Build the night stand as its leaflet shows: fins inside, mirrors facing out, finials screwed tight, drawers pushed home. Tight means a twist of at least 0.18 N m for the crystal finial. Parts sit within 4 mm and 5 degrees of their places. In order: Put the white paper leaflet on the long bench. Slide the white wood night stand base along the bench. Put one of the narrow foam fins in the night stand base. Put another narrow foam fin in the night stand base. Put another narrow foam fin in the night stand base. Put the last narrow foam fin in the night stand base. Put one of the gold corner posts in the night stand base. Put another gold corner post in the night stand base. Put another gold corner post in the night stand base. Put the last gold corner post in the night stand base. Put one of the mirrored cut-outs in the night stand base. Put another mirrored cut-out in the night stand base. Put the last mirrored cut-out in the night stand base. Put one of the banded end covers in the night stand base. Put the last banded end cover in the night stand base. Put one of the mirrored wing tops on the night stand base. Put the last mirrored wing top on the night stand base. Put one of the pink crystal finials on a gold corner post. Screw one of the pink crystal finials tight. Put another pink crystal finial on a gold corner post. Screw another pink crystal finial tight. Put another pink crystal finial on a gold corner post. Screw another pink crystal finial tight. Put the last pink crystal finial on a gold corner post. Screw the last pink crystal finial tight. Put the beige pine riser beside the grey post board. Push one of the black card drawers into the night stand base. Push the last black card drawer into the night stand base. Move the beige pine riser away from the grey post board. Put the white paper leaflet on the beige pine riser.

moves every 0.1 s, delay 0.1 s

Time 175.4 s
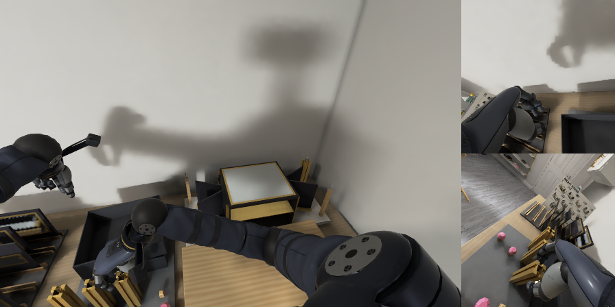C535 R434639311500600500403500477043t515518624i524575625m507576626r490540566l479539559e530622322 L386605355495600503575506434017t515469625i524437626m506437626r490460566l478461559e402556256 E457535

hold
Rt500504500i500496500m499495500
Rt500505500i500495500m499494500
Rt500505500i500495500m500494500
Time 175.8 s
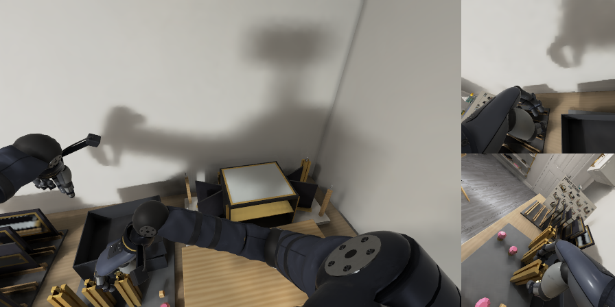C535 R434639311500600500403500477036t515521624i524572625m506572626r490540566l478539559e530622322 L386605355495600503575506434017t515469625i524437626m506437626r490460566l478461559e402556256 E457535

Rt500504500i500495500m500494500
Rt500504500i500495500m500494500
Rt500504500i500495500m500494500
Rt500505500i500495500m500494500
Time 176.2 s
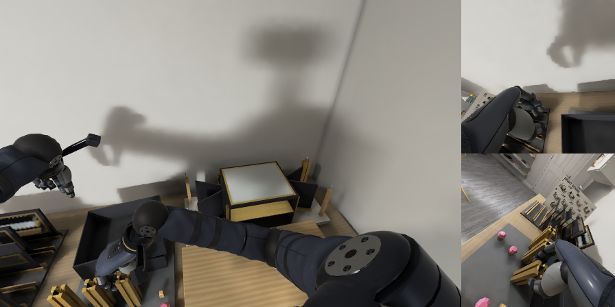C535 R434639311500600500403500477026t515525625i524566626m506565626r490540566l478539559e530622322 L386605355495600503575506434017t515469625i524437626m506437626r490460566l478461559e402556256 E457535

Rt499500500i500494500m500500499
Rt500505499i500498499m500497498
Rt501514496i499495498m500493497r500500498l500500498
Rt502523493i498492497m500490496r500500497l501500497
